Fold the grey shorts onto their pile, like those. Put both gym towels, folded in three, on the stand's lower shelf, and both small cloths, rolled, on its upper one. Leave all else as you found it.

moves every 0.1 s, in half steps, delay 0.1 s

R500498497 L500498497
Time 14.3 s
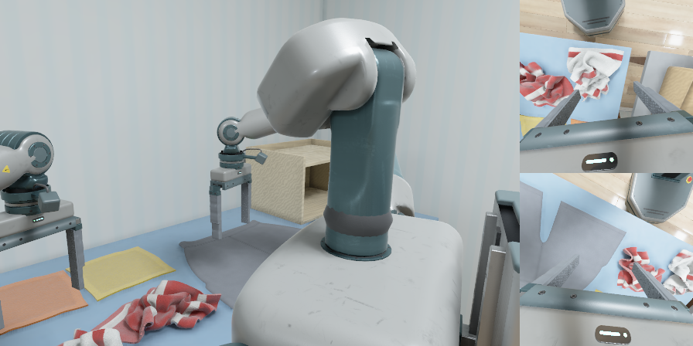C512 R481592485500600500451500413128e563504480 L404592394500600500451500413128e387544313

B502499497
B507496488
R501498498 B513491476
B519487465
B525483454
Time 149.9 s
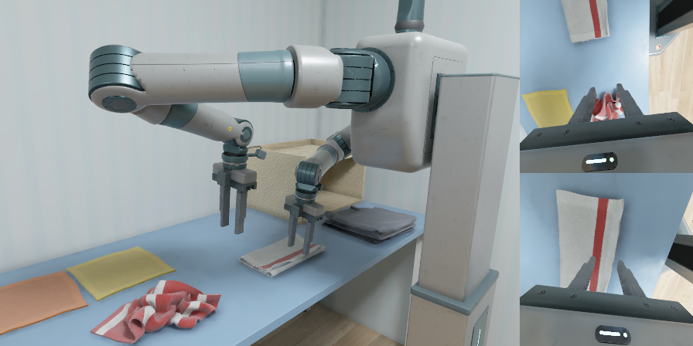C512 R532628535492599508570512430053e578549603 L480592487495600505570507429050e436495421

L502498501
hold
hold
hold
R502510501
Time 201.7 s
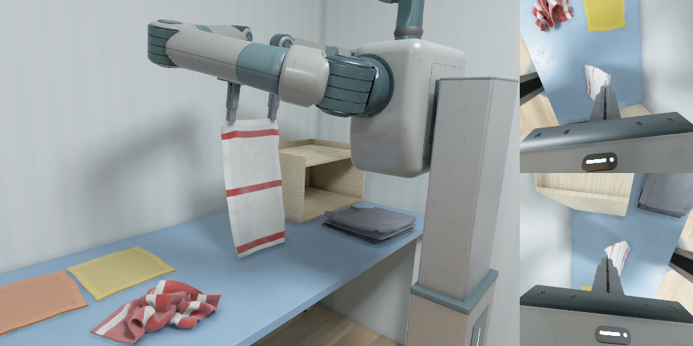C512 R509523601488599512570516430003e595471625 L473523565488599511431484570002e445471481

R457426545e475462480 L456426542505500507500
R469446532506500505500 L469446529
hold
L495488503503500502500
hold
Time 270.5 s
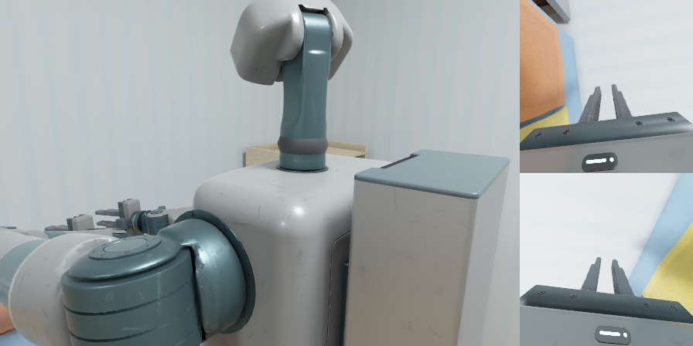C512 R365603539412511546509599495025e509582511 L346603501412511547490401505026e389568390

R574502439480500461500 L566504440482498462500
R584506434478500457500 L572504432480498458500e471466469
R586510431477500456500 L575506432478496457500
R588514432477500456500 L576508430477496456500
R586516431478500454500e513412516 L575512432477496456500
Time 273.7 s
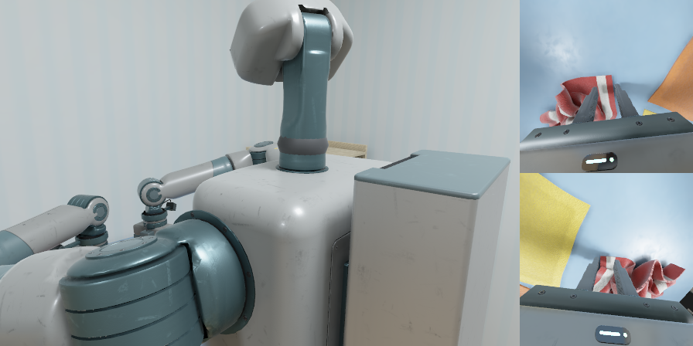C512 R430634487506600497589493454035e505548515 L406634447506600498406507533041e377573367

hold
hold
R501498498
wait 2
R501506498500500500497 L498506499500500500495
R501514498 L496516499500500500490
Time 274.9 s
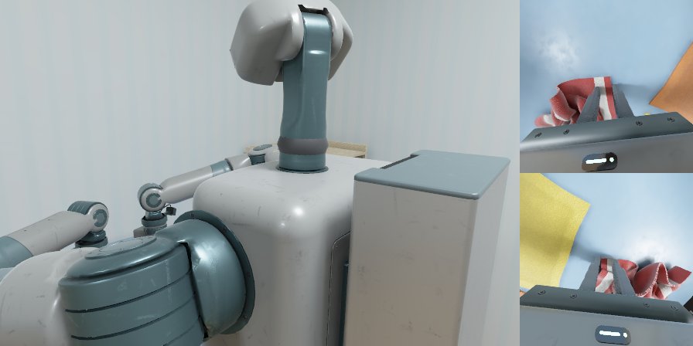C512 R430638487506600497589493454030e505551515 L405638447507600498406507533031e377576367

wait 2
R501500498 L500500500
R501502498
R501504498 L501502498
R501504498
R501504498 L501504498
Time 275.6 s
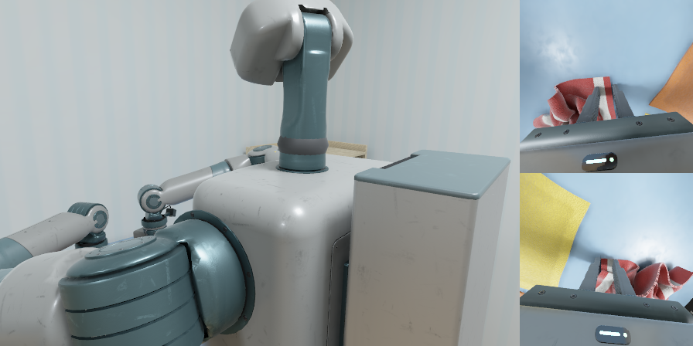C512 R430639487506600497589493454030e504551515 L405639448506600498406507533031e378576367

R501504498 L501504498
R501504498 L501504498
R501504498 L501504498
L501504498
L501504498
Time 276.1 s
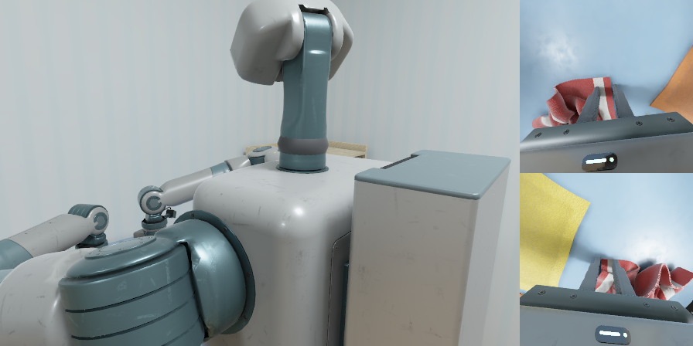C512 R430640487506600497589493454030e504552515 L405640448506600498406507533031e378577367

hold
hold
R502502497500500500494 L502502497500500500494
R505502497 L504504495
R507504495500500500494 L505504497500500500493
R508502496 L507502495
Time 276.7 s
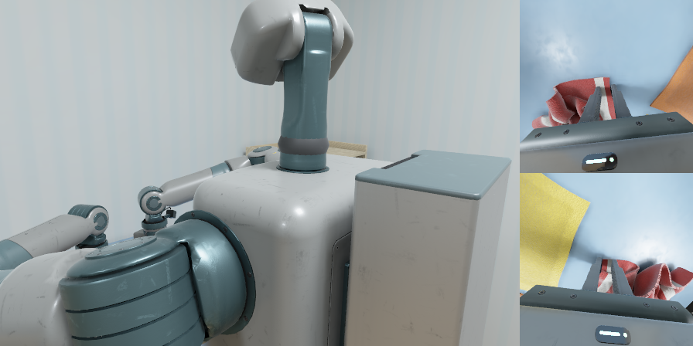C512 R430640487506600497589493454024e504552515 L405640448507600498406507533025e378577367

R508502496500500500493 L508504496500500500493
R509502495 L509504495
R509504495500500500495 L509504495500500500495
R509504495 L509504495
R509504495500500497495 L508504493500500500495
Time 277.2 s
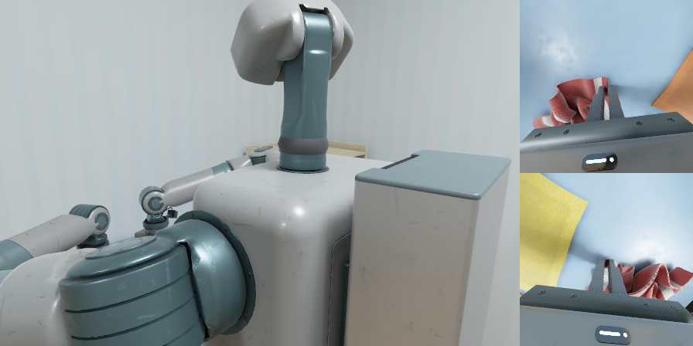C512 R431640486506600497589494454009e505552516 L406640447506600498406507532009e378577367

R509504495500500497495 L508504493500500500495
L506508492
R505504497 L505508494
L505506494
hold
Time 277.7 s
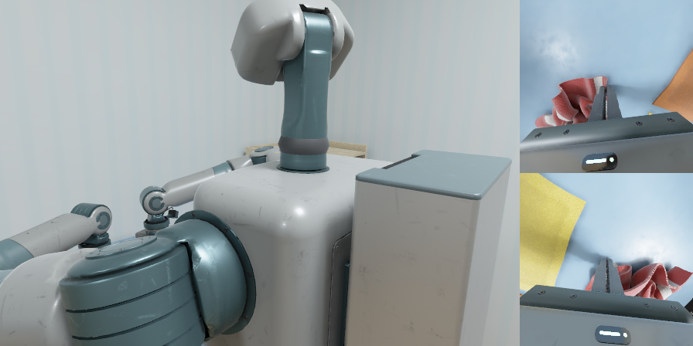C512 R432640486506600497589493454003e506552516 L407639447506600499406506533004e378577367

L502506494498500499490
R504502498 L499504494
hold
hold
hold
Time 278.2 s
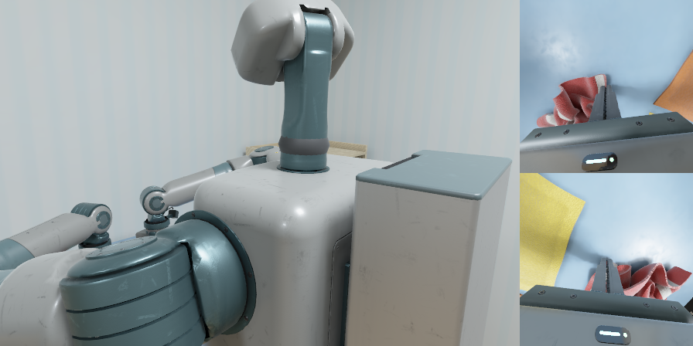C512 R432639486506600497589493454003e506552516 L408639447507600498406507533003e378577367

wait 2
R508472496502504501500 L499476494500508503500
R512442494502510504500 L499448492501516506500
R516416492503514505500 L500422490502520507500
R522406489503514505500 L502410488502522507500
R526406487505516504500e527446508 L500410487501522506500
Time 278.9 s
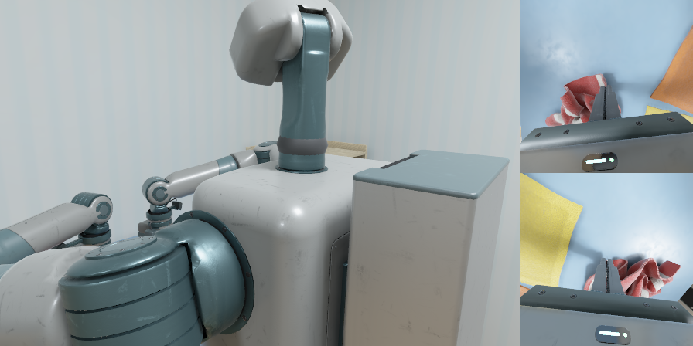C512 R434631485504600498586495450003e508548517 L407631446504600498408504540003e377573367

R526408487503516502500e525446507 L500410487502524504500e489442501
R528408487503518502500e525448504 L499410489502524504500e487424497
R528408487502518501500e527452504 L500408487502524504500e488414496
R528408487500516503500e526452503 L500408487500524503500e491420498
R527408488502516501500 L502408488502524501500e493416497
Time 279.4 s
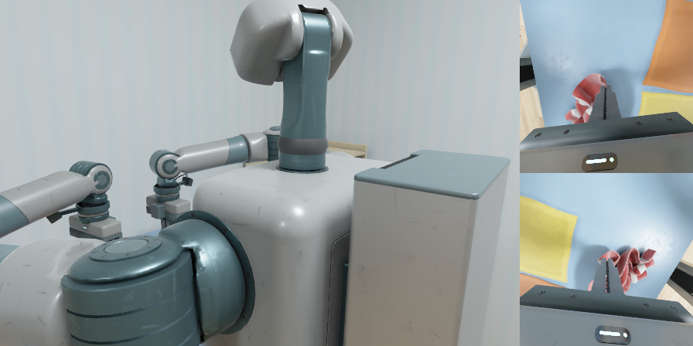C512 R439612483501600500580499440003e515537519 L407612444500600500416500555002e374559367

R524408489502514501500e511472499 L500408490500520500500e497412495
R523408490500512500500e518452497 L500406490500516500500e498418496
R520406491500508500500 L500404490500514500500e502420497
R518404494500506500500 L502406491500512500500e505414494
R516404492500506500500 L502406491500510500500e506418492
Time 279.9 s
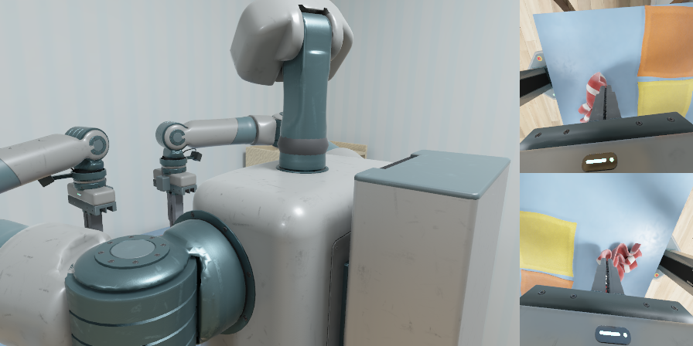C512 R444593481500600500574500433003e520527519 L407593442500600500424500565002e373541366

R515404494500506500500 L503404493500510500500e510426497
R515406494500508500500 L502404494500510500500e514420496
R513410493 L502410494500510500500e515422494
R509436495 L502436494
R507464495 L502464494
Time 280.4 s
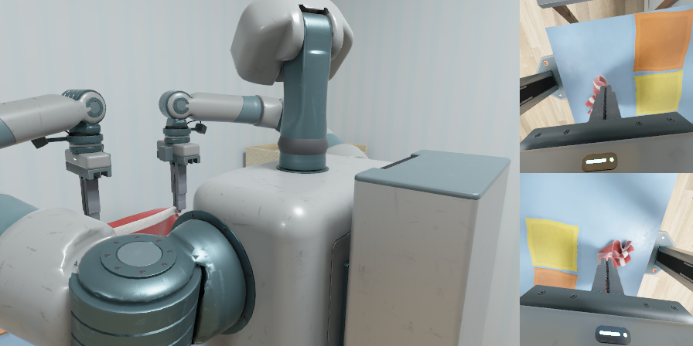C512 R447574481500600500571500430003e523516517 L407574441500600500429500570002e375524364

R502488497
hold
hold
R501498498500502500500
hold
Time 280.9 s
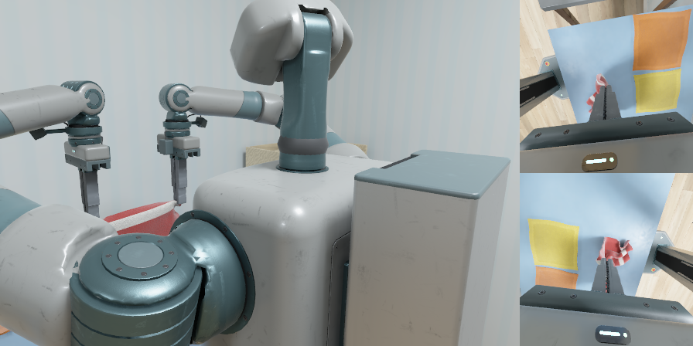C512 R447571480500600500571500430003e523514516 L407571441500600500429500571002e376520364

hold
hold
hold
L500500497
hold
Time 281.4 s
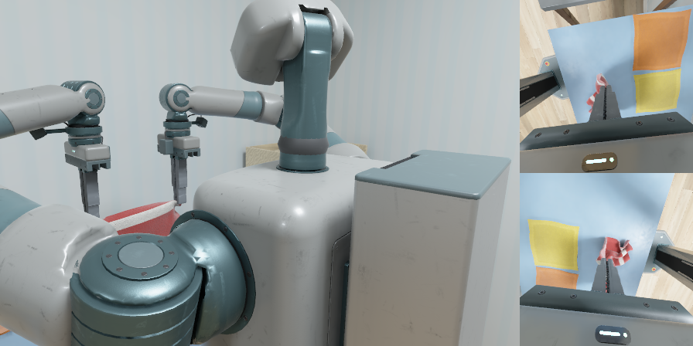C512 R447571480500600500571500429003e523514516 L407571441500600500429500571002e376520364

hold
hold
hold
R502492497 L500494497
R502484497e494488501 L500484497e500488503
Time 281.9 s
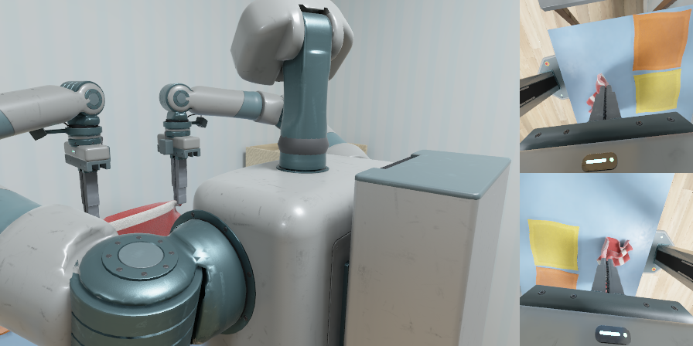C512 R447571480500600500571500429003e523514516 L407572441500600500429500571002e376520364

R501470498e494476501 L500472497e500474503
R501458498e494462501 L502458497e500460503
R502448497e496452499 L502448497e500452503
R502436497e494444498 L502436497e502444504
R500428497e494438498 L500428497e503438502
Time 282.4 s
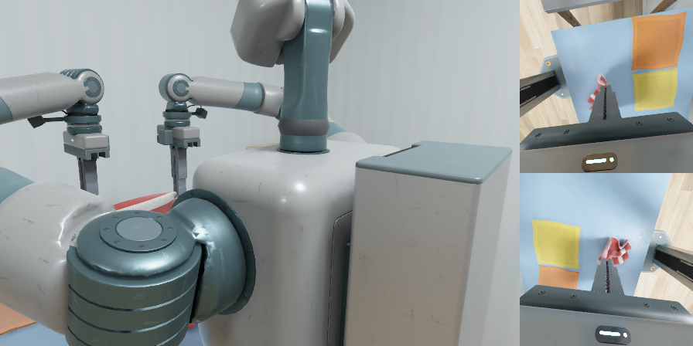C512 R447564480500600500571500429003e523508516 L407564441500600500429500571002e376514364

R500428497e494440498 L500430497e503438502
R500438497e494444498 L500438497e500444503
R502444497e496448499 L501444496e500448503
R501444498e496448499 L502444497e500450503
R501446498e496450499 L502446497e500450503
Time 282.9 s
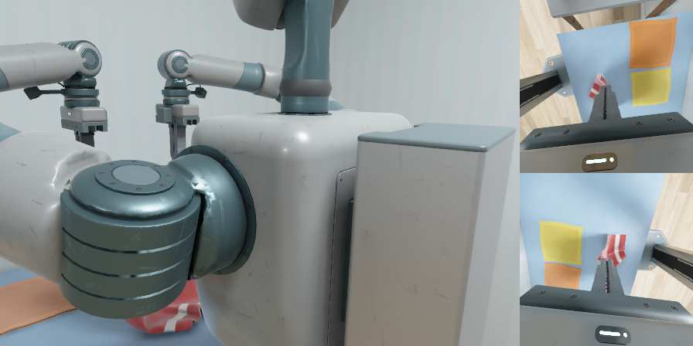C512 R447551480500600500571500429003e523496516 L407551441500600500429500571002e376502364

R501446498e494450501 L501446498e500452503
R502446497e494450501 L500446497e500450503
R502444497e494448501 L500444497e500448503
R502442497e496446499 L501442496e500446503
R501442498e496446499 L501442496e500448503
